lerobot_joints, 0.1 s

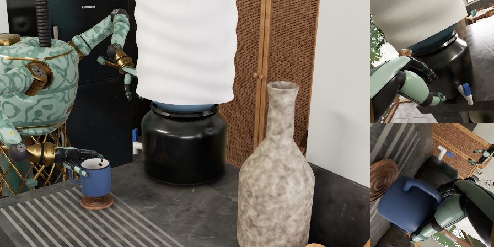R joints 48 109 86 89 -147 56 -32, 345 -438 106, 94 -16 -30, 18 98 2, 73, tips 12 -8 104, 18 77 106, 4 79 106. L joints 129 29 61 130 44 39 -58, 372 -43 192, 8 -48 -87, -91 31 -26, 29, tips 13 -18 105, 17 -60 106, 4 -61 105. Torso joints 708. Camera 784 -1769 735, -13 93 -34, 99 14 1
{"right_j1.pos": 48.3, "right_j2.pos": 108.7, "right_j3.pos": 86.0, "right_j4.pos": 89.1, "right_j5.pos": -147.5, "right_j6.pos": 56.0, "right_j7.pos": -31.9, "right_grip.pos": 91, "right_thumb_x.pos": 12.2, "right_thumb_y.pos": -7.6, "right_thumb_z.pos": 104.1, "right_index_x.pos": 18.5, "right_index_y.pos": 77.5, "right_index_z.pos": 105.8, "right_middle_x.pos": 4.2, "right_middle_y.pos": 78.5, "right_middle_z.pos": 106.2, "left_j1.pos": 129.4, "left_j2.pos": 28.7, "left_j3.pos": 61.3, "left_j4.pos": 130.2, "left_j5.pos": 44.0, "left_j6.pos": 39.1, "left_j7.pos": -58.5, "left_grip.pos": 37, "left_thumb_x.pos": 12.9, "left_thumb_y.pos": -18.4, "left_thumb_z.pos": 104.7, "left_index_x.pos": 17.3, "left_index_y.pos": -60.3, "left_index_z.pos": 105.7, "left_middle_x.pos": 3.5, "left_middle_y.pos": -60.6, "left_middle_z.pos": 105.3, "t1.pos": 707.8}

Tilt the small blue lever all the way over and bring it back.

{"right_j1.pos": 48.7, "right_j2.pos": 106.1, "right_j3.pos": 83.0, "right_j4.pos": 87.0, "right_j5.pos": -145.6, "right_j6.pos": 57.2, "right_j7.pos": -34.4, "right_grip.pos": 72, "right_thumb_x.pos": 12.1, "right_thumb_y.pos": 17.4, "right_thumb_z.pos": 107.1, "right_index_x.pos": 17.6, "right_index_y.pos": 58.8, "right_index_z.pos": 105.5, "right_middle_x.pos": 4.1, "right_middle_y.pos": 67.5, "right_middle_z.pos": 105.2, "left_j1.pos": 129.4, "left_j2.pos": 28.7, "left_j3.pos": 61.3, "left_j4.pos": 130.1, "left_j5.pos": 44.0, "left_j6.pos": 39.1, "left_j7.pos": -58.5, "left_grip.pos": 37, "left_thumb_x.pos": 13.2, "left_thumb_y.pos": -18.4, "left_thumb_z.pos": 104.5, "left_index_x.pos": 17.3, "left_index_y.pos": -60.4, "left_index_z.pos": 105.7, "left_middle_x.pos": 3.6, "left_middle_y.pos": -61.0, "left_middle_z.pos": 105.3, "t1.pos": 707.9}
